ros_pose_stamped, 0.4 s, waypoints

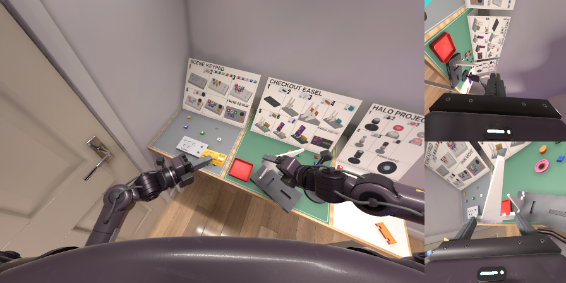R 405 -227 214, 63 31 -71, -34 -71 -62, 87. L 406 13 254, 50 -86 -9, 17 0 98, 0. Base. Head 0 54. Camera 126 -1 754, 58 0 -81, 0 -100 0
right_pose: {position: {x: 0.4051, y: -0.2266, z: 0.2141}, orientation: {x: -0.883, y: 0.274, z: -0.275, w: 0.264}}
right_gripper: {position: 0.0866}
left_pose: {position: {x: 0.4064, y: 0.0131, z: 0.2538}, orientation: {x: 0.695, y: 0.246, z: 0.127, w: 0.663}}
left_gripper: {position: 0.0000}
base: {forward: 0.0000, left: 0.0000, turn_left: 0.000}
head: {pan: 0.002, tilt: 0.948}

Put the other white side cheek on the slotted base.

right_pose: {position: {x: 0.3895, y: -0.2476, z: 0.1825}, orientation: {x: -0.911, y: 0.007, z: -0.339, w: 0.237}}
right_gripper: {position: 0.0770}
left_pose: {position: {x: 0.4063, y: 0.0131, z: 0.2538}, orientation: {x: 0.695, y: 0.246, z: 0.126, w: 0.663}}
left_gripper: {position: 0.0004}
base: {forward: -0.0001, left: -0.0001, turn_left: 0.000}
